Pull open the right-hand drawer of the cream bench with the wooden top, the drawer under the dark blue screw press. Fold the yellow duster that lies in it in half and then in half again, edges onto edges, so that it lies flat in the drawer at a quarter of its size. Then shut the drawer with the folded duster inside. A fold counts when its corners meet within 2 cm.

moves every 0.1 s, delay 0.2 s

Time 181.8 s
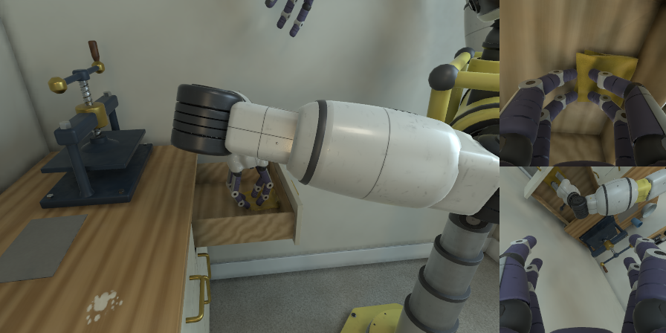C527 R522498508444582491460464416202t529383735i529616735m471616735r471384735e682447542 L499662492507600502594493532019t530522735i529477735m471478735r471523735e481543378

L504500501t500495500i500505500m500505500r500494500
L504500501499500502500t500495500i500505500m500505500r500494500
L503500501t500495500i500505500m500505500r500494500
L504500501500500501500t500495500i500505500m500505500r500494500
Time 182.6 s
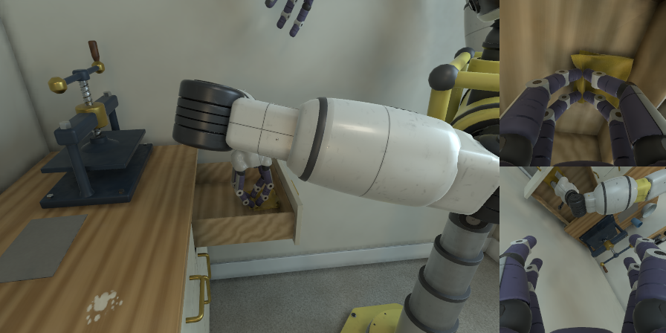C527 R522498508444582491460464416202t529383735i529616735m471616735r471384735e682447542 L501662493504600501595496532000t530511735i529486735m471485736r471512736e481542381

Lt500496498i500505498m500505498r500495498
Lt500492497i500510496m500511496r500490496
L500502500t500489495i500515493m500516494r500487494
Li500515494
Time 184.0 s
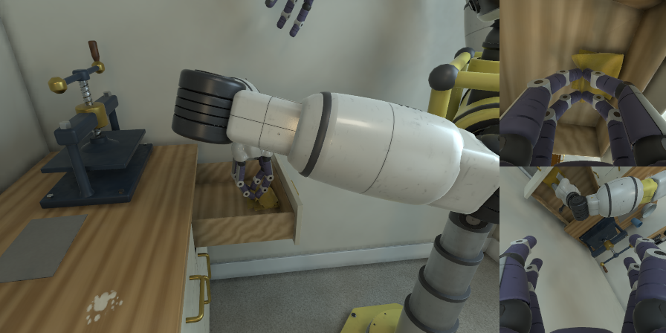C527 R522498508444582491460463416202t529383735i529616735m471616735r471384735e682447542 L501651493503600502595497532000t530510736i529486736m471487736r471510736e482536379

hold
hold
hold
hold
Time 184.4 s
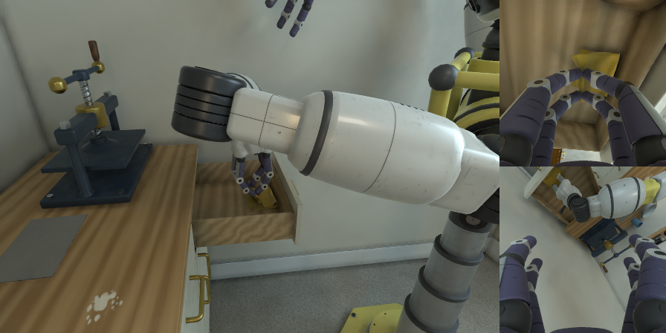C527 R522498508444582491460464416202t529383735i529616735m471616735r471384735e682447542 L501649493503600501595497532000t530510736i529486736m471487736r471510736e482536379

L499493500500501500500e502492500
L498484500500502500500e502490498
L497471500500503500500e503486498
L496465499499503500500
L495459500499504501500
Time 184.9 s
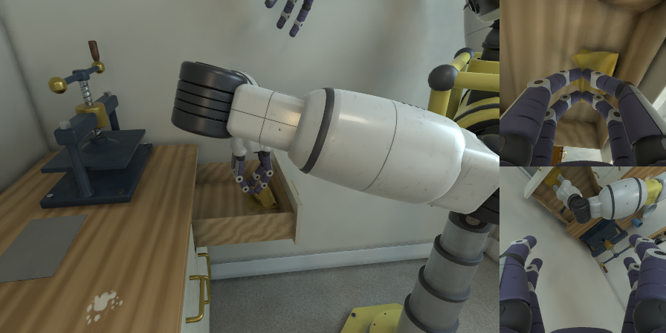C527 R522498508444582491460464416202t529383735i529616735m471616735r471384735e682447542 L500645493503600501595497531000t530510736i529486736m471487736r471510736e483532378

L494459499499504501500
L489459499499505501500
L485461498499505500500e504485495
L480462499499504500500e504486495
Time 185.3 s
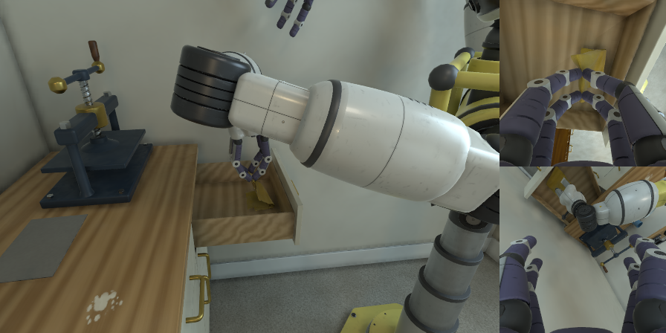C527 R522498508444582491460463416202t529383735i529616735m471616735r471384735e682447542 L498628492501600501597498525000t530510736i529486736m471487736r471510736e484526375

L477465498499504500500e504487496
L473468498499504501500
L471469498500504501500
L472472497500503501500
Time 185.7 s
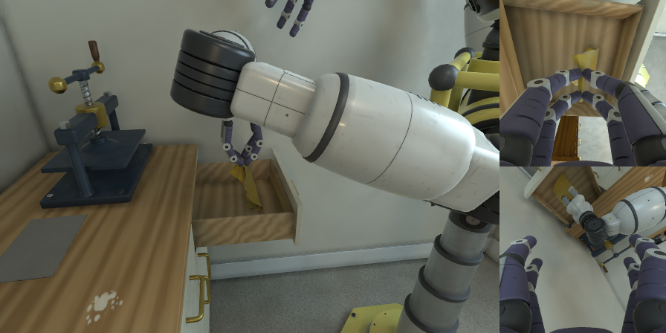C527 R522498508444582491460464416202t529383735i529616735m471616735r471384735e682447542 L487611491501600500598498518000t530510736i529486736m471487736r471510736e486520373

L474474497499503502500
L480480498
L487486499499502502500
L493494499
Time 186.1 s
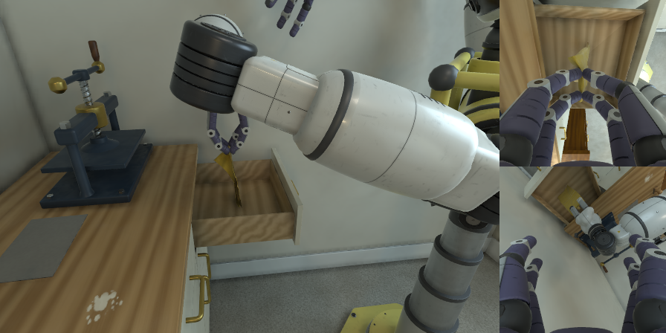C527 R521498508444582491460464416202t529383735i529616735m471616735r471384735e682447542 L478601490501600500599499513000t530510736i529486736m471487736r471510736e486518372

L498498500500500501500
hold
hold
hold
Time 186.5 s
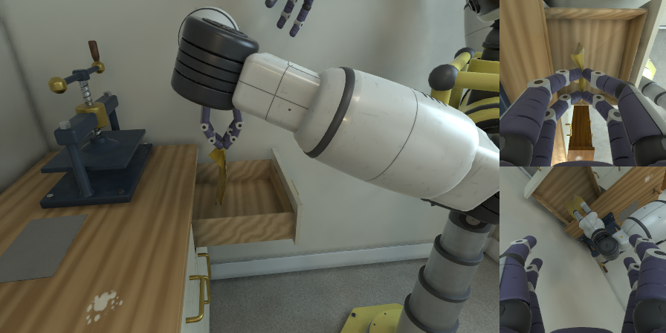C527 R522498508444582491460464416202t529383735i529616735m471616735r471384735e682447542 L475598490500600500599500513000t530510736i529486736m471487736r471510736e487518372

hold
hold
hold
hold
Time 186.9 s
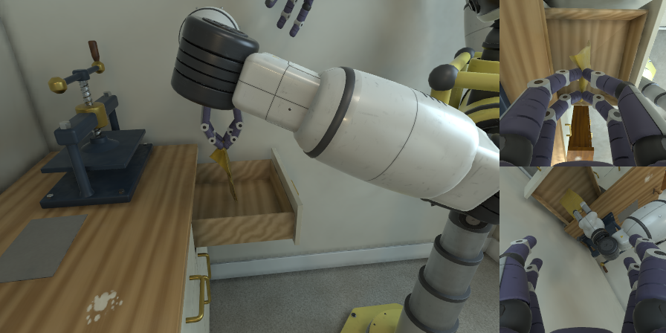C527 R521498508444582491460464416202t529383735i529616735m471616735r471384735e682447542 L475598490500600500599500513000t530510736i529486736m471487736r471510736e487518372

hold
hold
hold
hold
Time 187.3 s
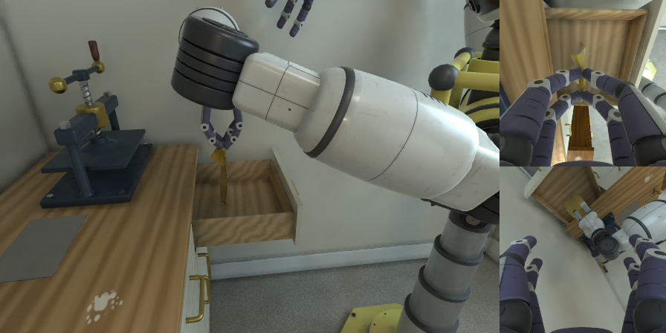C527 R522498508444582491460464416202t529383735i529616735m471616735r471384735e682447542 L475598490500600500599500513000t530510736i529486736m471487736r471510736e487518372

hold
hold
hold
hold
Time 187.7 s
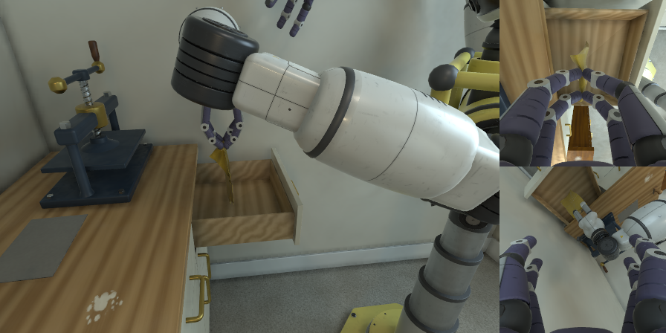C527 R522498508444582491460464416202t529383735i529616735m471616735r471384735e682447542 L475598490500600500599500513000t530510736i529486736m471487736r471510736e487518372

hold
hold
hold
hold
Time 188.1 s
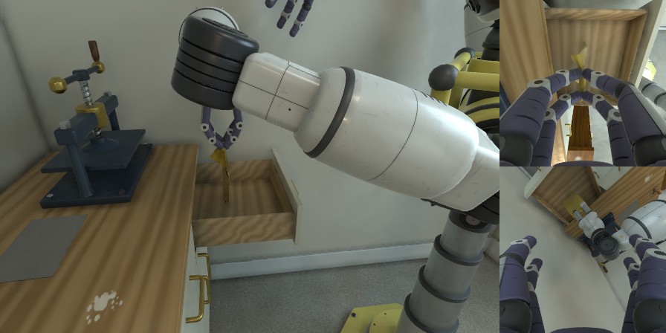C527 R522498508444582491460464416202t529383735i529616735m471616735r471384735e682447542 L475598490500600500599500513000t530510736i529486736m471487736r471510736e487518372

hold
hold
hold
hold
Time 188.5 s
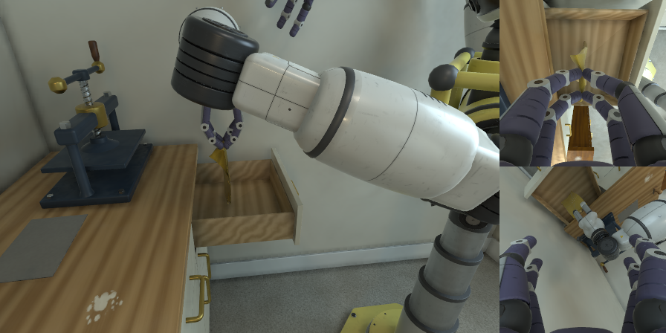C527 R522498508444582491460464416202t529383735i529616735m471616735r471384735e682447542 L475598490500600500599500513000t530510736i529486736m471487736r471510736e487518372

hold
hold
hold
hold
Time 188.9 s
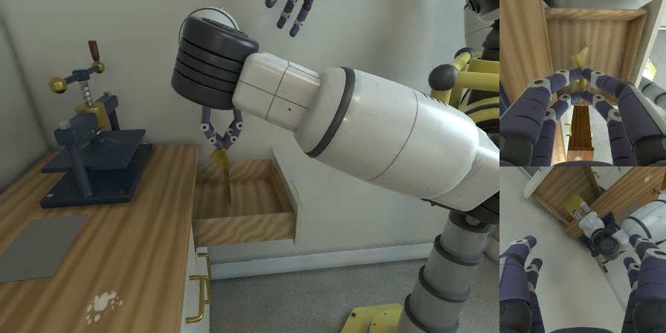C527 R522498508444582491460464416202t529383735i529616735m471616735r471384735e682447542 L475598490500600500599500513000t530510736i529486736m471487736r471510736e487518372

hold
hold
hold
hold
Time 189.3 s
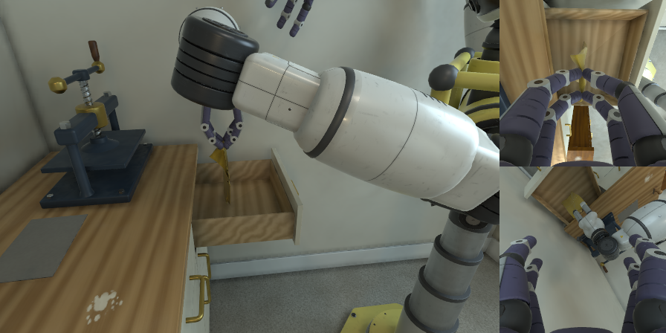C527 R522498508444582491460464416202t529383735i529616735m471616735r471384735e682447542 L475598490500600500599500513000t530510736i529486736m471487736r471510736e487518372

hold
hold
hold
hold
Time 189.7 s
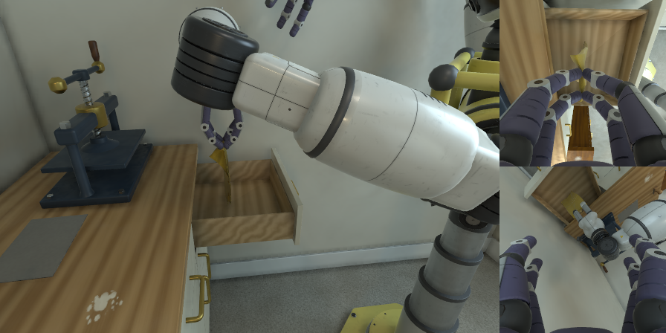C527 R522498508444582491460464416202t529383735i529616735m471616735r471384735e682447542 L475598490500600500599500513000t530510736i529486736m471487736r471510736e487518372

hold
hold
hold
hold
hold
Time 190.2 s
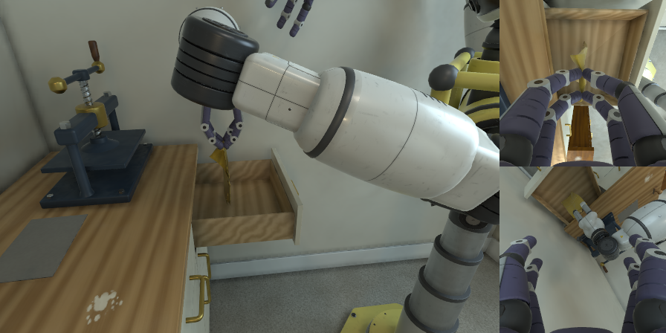C527 R522498508444582491460464416202t529383735i529616735m471616735r471384735e682447542 L475598490500600500599500513000t530510736i529486736m471487736r471510736e487518372

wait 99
L501508500
L503515501e499503500
L508520501e499503501
L514519502
L519519501
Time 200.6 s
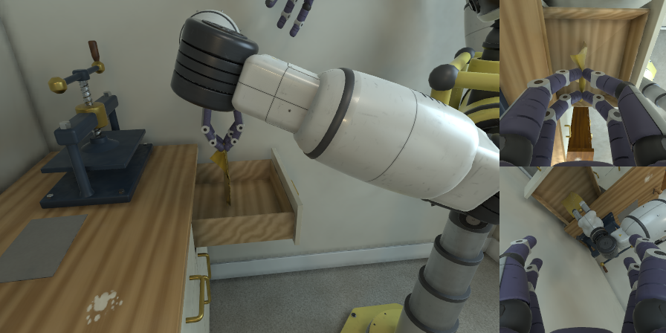C527 R521498508444582491460464416202t529383735i529616735m471616735r471384735e682447542 L477603490500600500599500513000t530510736i529486736m471487736r471510736e486519373

L521518501
L521518502
L521519503
L522521503
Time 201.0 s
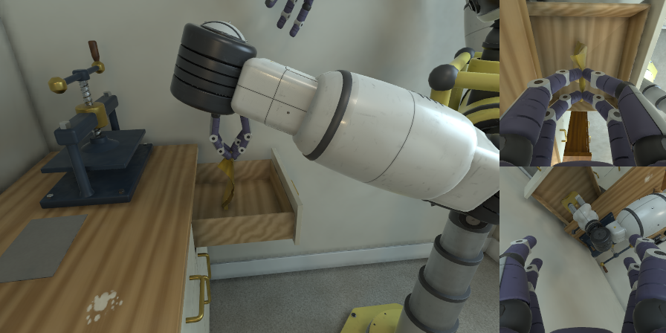C527 R521498508444582491460464416202t529383735i529616735m471616735r471384735e682447542 L484610491499600500599501513000t530510736i529486736m471487736r471510736e486521373

L521521502
L521521502
L522521502e499505505
L522521502e500503506
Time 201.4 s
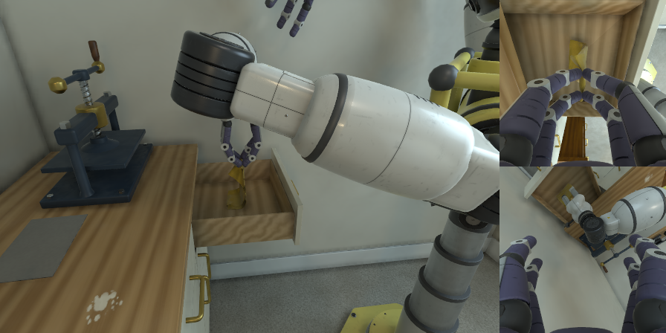C527 R522498508444582491460464416202t529383735i529616735m471616735r471384735e682447542 L493619492499600500599501513000t530510736i529486736m471487736r471510736e485524375

L521520502
L518518502
L513513502
L508507501
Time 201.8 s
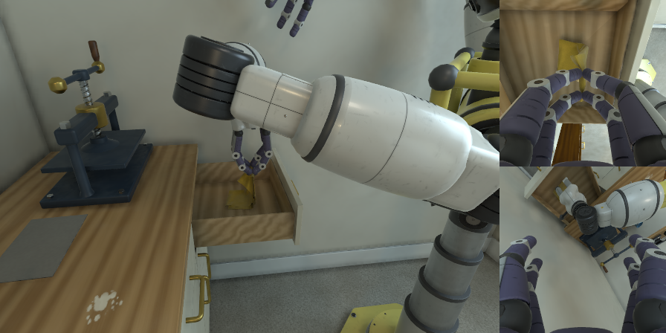C527 R522498508444582491460464416202t529383735i529616735m471616735r471384735e682447542 L503629493499600500599501513000t530510736i529486736m471487736r471510736e485525379

hold
hold
hold
hold
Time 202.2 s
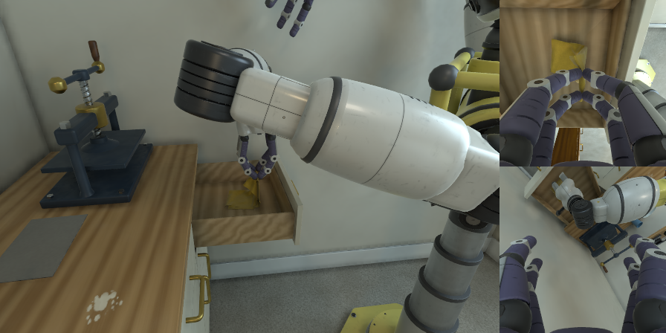C527 R522498508444582491460464416202t529383735i529616735m471616735r471384735e682447542 L505631493500600500599500513000t530510736i529486736m471487736r471510736e485526379

hold
hold
hold
hold
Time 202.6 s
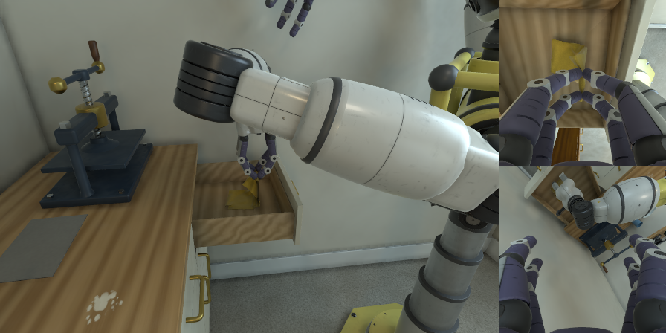C527 R522498508444582491460464416202t529383735i529616735m471616735r471384735e682447542 L505631493500600500599500513000t530510736i529486736m471487736r471510736e485526379

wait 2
L500499500
L501491501499500500500
L502482502498500500500
L504471503497500500500
L505466504496500500500e509480510
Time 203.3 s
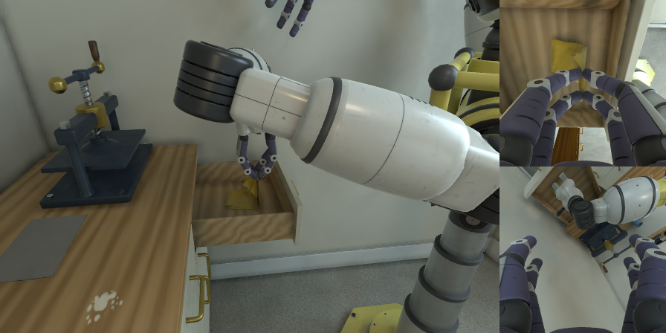C527 R521498508444582491460464416202t529383735i529616735m471616735r471384735e682447542 L505628494500600499599500513000t530510736i529486736m471487736r471510736e485525380

L506465505497500500500
L508468504497500500500
L509471503497500499500
L509474504497500499500
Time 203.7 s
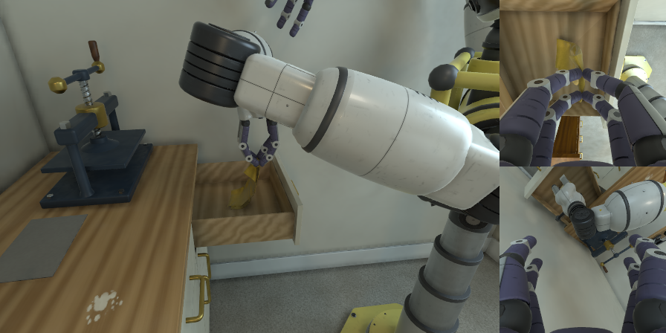C527 R522498508444582491460464416202t529383735i529616735m471616735r471384735e682447542 L508613495500600495599500513000t530510736i529486736m471487736r471510736e489518384

L510475504497500500500
L511475504497500500500
L510478503497500500500
L507483502
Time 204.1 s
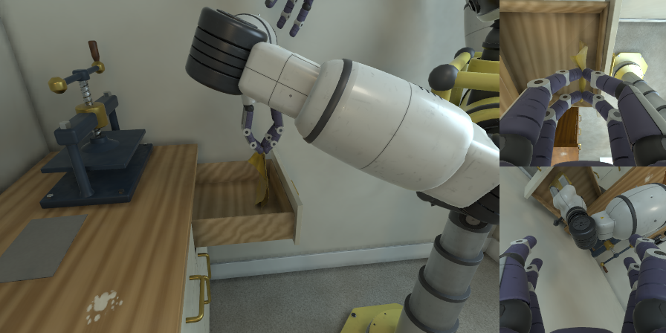C527 R521498508444582491460464416202t529383735i529616735m471616735r471384735e682447542 L511603496501600492599500513000t530510736i529486736m471487736r471510736e492513388

L504491501e501501505
L501497500
hold
hold
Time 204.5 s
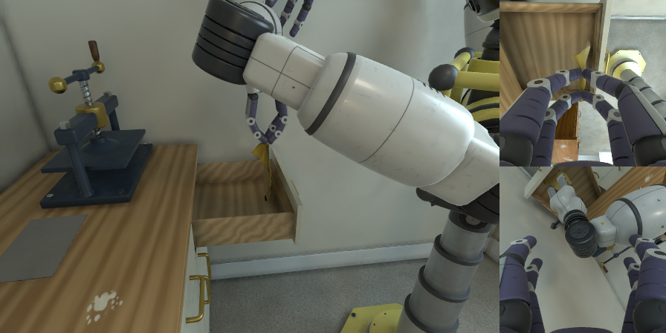C527 R522498508444582491460464416202t529383735i529616735m471616735r471384735e682447542 L514597497501599490599500513000t530510736i529486736m471487736r471510736e493512390

hold
hold
hold
hold
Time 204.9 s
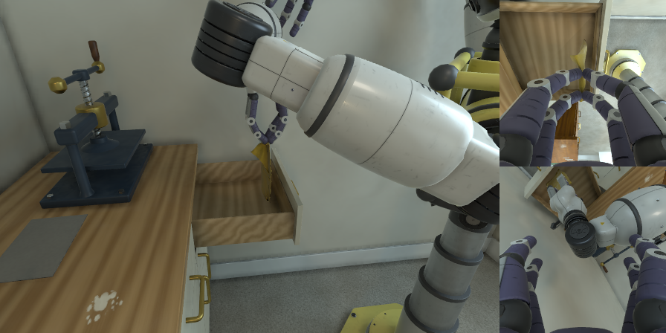C527 R522498508444582491460464416202t529383735i529616735m471616735r471384735e682447542 L514597497501599490599500513000t530510736i529486736m471487736r471510736e492512390

hold
hold
hold
hold
